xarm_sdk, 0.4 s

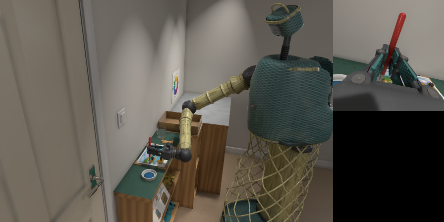R 809 -142 123, 87 -50 1, -50 -87 -2, 12. Camera 1033 1161 944, -23 -89 -38, -97 24 1
arm.set_servo_cartesian([808.6, -142.1, 122.7, -62.8, -88.6, -147.2])
arm.set_gripper_position(94)

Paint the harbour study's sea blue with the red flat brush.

arm.set_servo_cartesian([796.4, -143.6, 121.6, -86.3, -88.7, -123.6])
arm.set_gripper_position(0)
